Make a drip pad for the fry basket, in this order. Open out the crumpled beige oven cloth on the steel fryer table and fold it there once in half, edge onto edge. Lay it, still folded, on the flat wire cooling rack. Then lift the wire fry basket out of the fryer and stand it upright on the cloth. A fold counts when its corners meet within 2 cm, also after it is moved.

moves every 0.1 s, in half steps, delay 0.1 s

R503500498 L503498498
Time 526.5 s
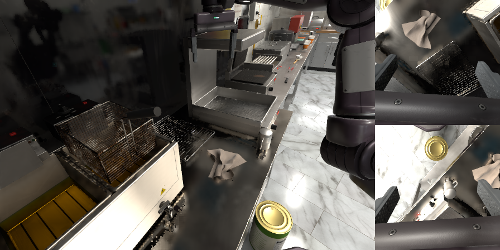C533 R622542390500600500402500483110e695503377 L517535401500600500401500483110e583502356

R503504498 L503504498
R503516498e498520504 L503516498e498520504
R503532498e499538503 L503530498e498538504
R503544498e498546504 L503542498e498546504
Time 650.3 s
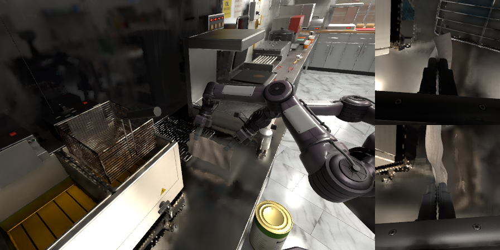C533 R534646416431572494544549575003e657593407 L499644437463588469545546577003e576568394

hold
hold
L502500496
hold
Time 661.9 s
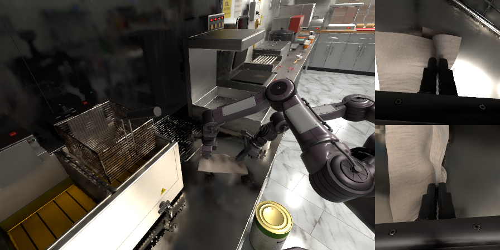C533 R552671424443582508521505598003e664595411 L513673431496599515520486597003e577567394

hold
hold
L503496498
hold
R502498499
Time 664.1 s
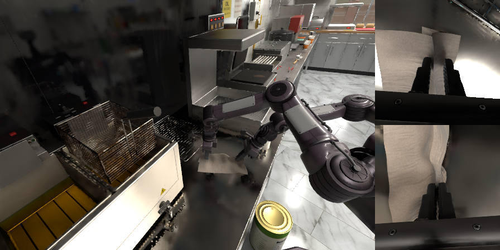C533 R552671424443582508521505598003e664594410 L513672431493600503521499598017e578569395

hold
L502498496
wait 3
L502500496
L501504495500500500483
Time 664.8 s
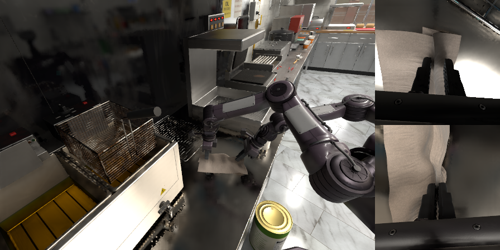C533 R552671424443582508521505598003e664594410 L513672431493600502521500598017e578569395

hold
hold
hold
hold
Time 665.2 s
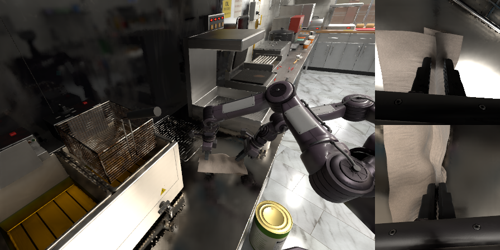C533 R552671424443582508521505598003e664594410 L513672431493600502521500598017e578569395

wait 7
L502498499
hold
hold
hold
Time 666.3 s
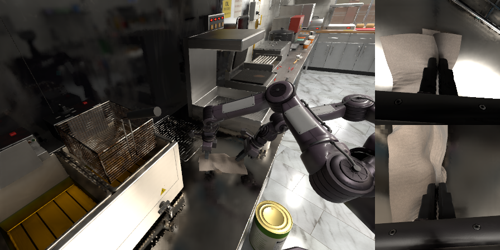C533 R552671424443582508521505598003e664595410 L513672431493600502521500598003e577569395

R502492499 L502492499498500501500
R502484499498500501500 L500484500
R502474499498500504500 L500470500497500502500
R499466498496500505500 L500462500495500503500
R499460498496500505500 L498454501493500504500
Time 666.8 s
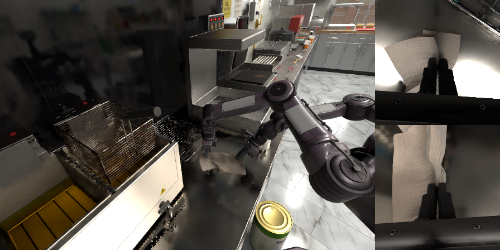C533 R552668424442581507521506598003e665593411 L512669431493600500521502598003e578568394

R499458498496500505500 L497452499493500504500
R494454494492500507500 L493452495490500506500
R489452488490502506500 L488450491485502506500
R484450484486502508500 L485446486482502508500
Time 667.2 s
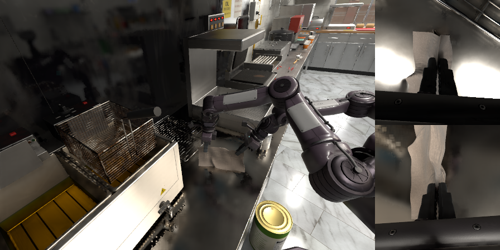C533 R550660424439579503520512597003e666591412 L511659432489599494520508598003e579565393

R479450480483500510500 L480446481480500509500
R477454476481500511500 L477450476478500510500
R473460469480502509500 L471458470475502512500
R469472462478502510500 L470470464472502512500
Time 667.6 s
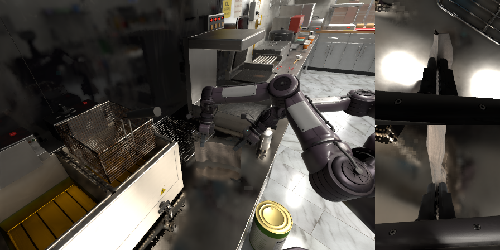C533 R546649420434575494520525595003e666590411 L506648428482596480520524595003e577562392

R468484461476502511500 L468482461472502512500
R477492467480502509500 L474490467477502509500
R484494477487500505500 L484494477483500507500
R495496487495500503500 L495496487491500505500
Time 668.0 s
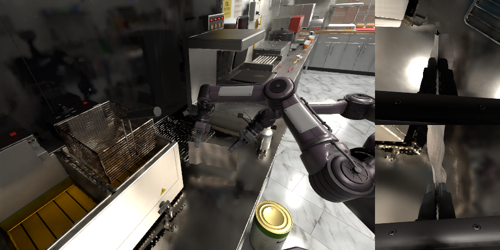C533 R539645412429568484519541589003e663593410 L499644421475589462519543588003e574565393

hold
hold
L502498496
hold
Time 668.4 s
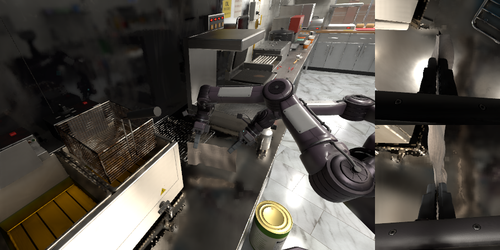C533 R538645411428567482519544588003e662594410 L498644420473587458518547586003e574566393

hold
hold
L502498496
hold
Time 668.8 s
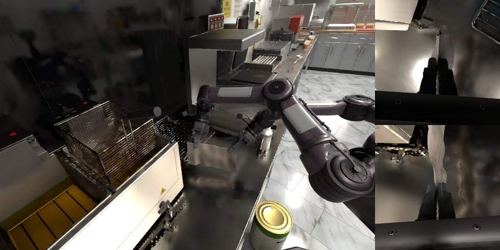C533 R537645411428567482519544588003e662594410 L498644420473587458518547586003e574566393

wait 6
R504502502 L504504500
R505508509 L506510506
R506516515 L506518515
R508524521 L508524521
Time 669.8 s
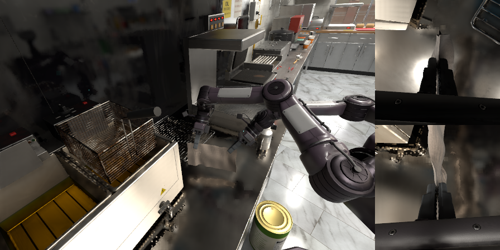C533 R538646412428567482519544588003e662595410 L498646421473587458518547586003e572568393

R510528525 L510526525502500499500
R510528529503500501500 L509528527503500498500
R512526532506500499500 L511526531506500499500
R511526535508500498500 L512524532509500499500
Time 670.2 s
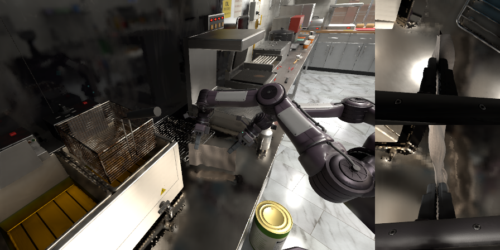C533 R539652418428567482519543588003e662597410 L499651426474587459519546587003e569571393

R511524535508500498500 L512520532511500498500
R511522531508500498500 L511518531511500498500
R509516523506500499500 L508514526509500499500
R506510515504500500500 L506508515
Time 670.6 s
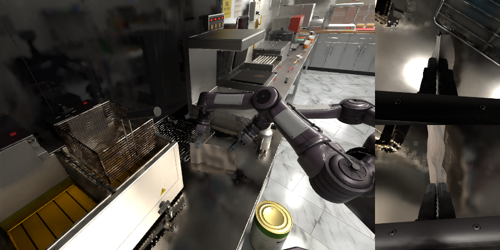C533 R541658426429569486519538591003e661598409 L501656434475590465519540590003e566573393

L505502504502502499500
R504498500
L504498495
hold
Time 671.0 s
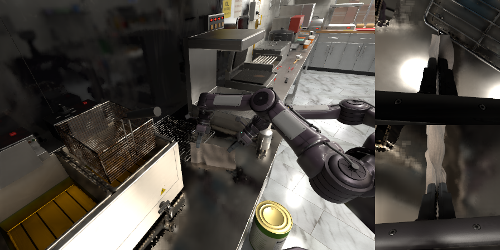C533 R541659428429570487519536591003e661598409 L501658437475591468520538591003e565574393

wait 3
L504498495
hold
L505496497
hold
hold
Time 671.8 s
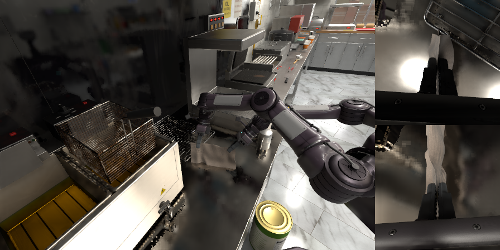C533 R541659428429570488519536591003e661598409 L502658437475591467520538591003e565574393

hold
R509502499502500499500 L508502498503498498500
R517506502505500497500 L516508500507498496500
R528512505509498492500 L527514503510498494500
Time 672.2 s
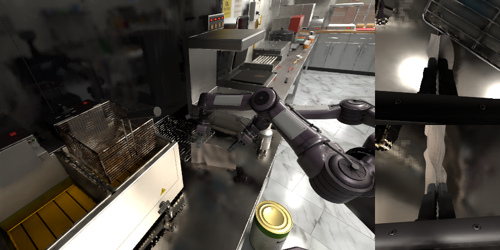C533 R542660428430570488520535592003e661598409 L502658437477592469519536591003e565574393

R535516508513498490500 L536518507514500492500
R537520509515498489500 L539522508517500490500
R536524507518498487500 L540526505523498487500
R531524501520498486500 L534528499524498486500
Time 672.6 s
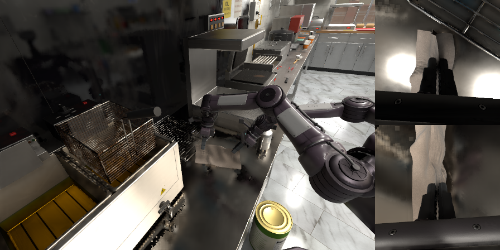C533 R549664431436576495520524595003e664596411 L510663439483596479521524595003e570572394

R525522495518498487500 L527526494525498488500
R515518487516498491500 L516520484520498491500
R508514477513500495500 L507514475515500494500
R502512471510500497500 L502512471511500496500
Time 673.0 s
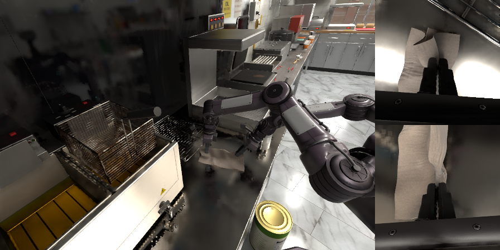C533 R553669429442581504520510597003e665594411 L514669437492600495521506598003e575570394

R498508473505500497500 L497510471508500498500
R497506479503500498500 L496508477504500500500
R498504485 L500504484503500501500
R502500492
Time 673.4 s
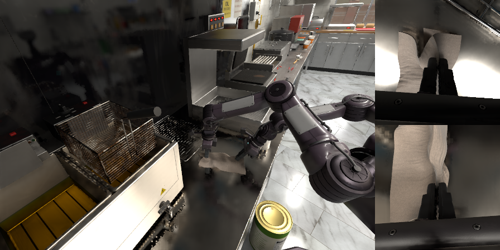C533 R552671424443582507521505598003e664594410 L513671432493600501521501598003e577569394

hold
hold
hold
hold
L501498497502500499500
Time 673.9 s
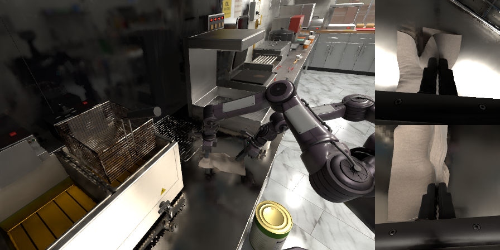C533 R552671424443582507521506598003e664594410 L513671432493600501521501598003e577569395

L501498497502500499515
hold
L503498498
hold
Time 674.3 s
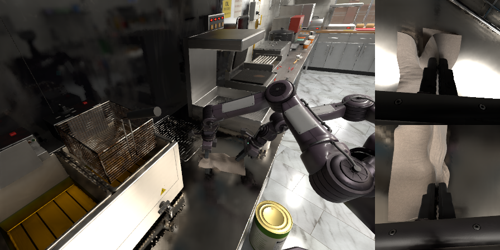C533 R552671424443582507521506598003e664594410 L513671431494600502521500598003e577569394

hold
hold
L499498498
L493498500
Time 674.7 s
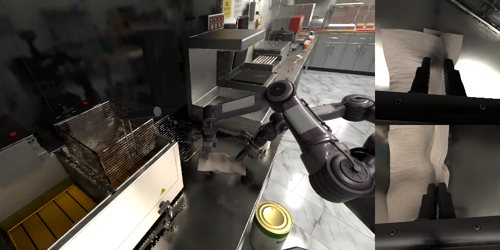C533 R552671424443582507521506598003e664594410 L513671431493600502521500598018e577568394

L487498501
L483500503
L482500501
L487498501
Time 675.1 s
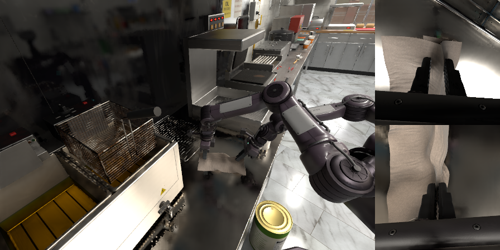C533 R552671424443582507521506598003e664594410 L510672432493600502521500598018e574569394

R503498498501500502500 L490498499
hold
hold
hold
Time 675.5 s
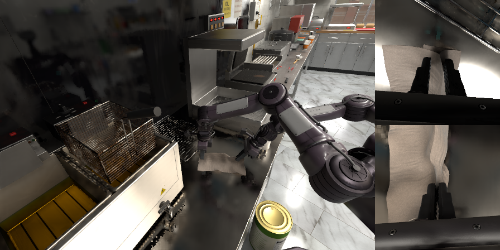C533 R552671424443582508521505598003e664595411 L507672432494600501521500598018e571570394

hold
L502496499
L503496501
hold
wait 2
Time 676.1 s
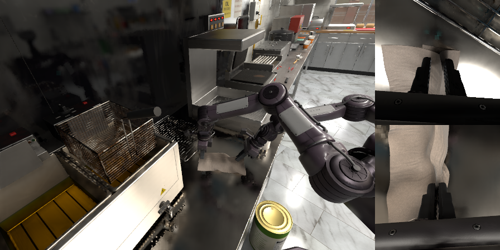C533 R552671424443582508521505598003e664595411 L507672433493600502521500598018e571570394

L504502502
L505504504500500500482
L504504502
hold
hold
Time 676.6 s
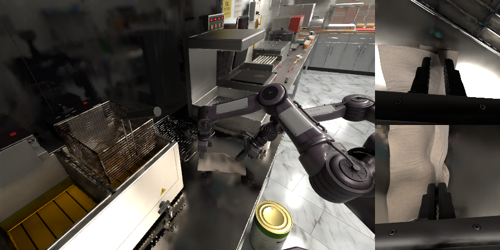C533 R552671424443582508521505598003e664595411 L508673434494600501521500598018e571571394

hold
L503496498
hold
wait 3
R501492497 L502492496
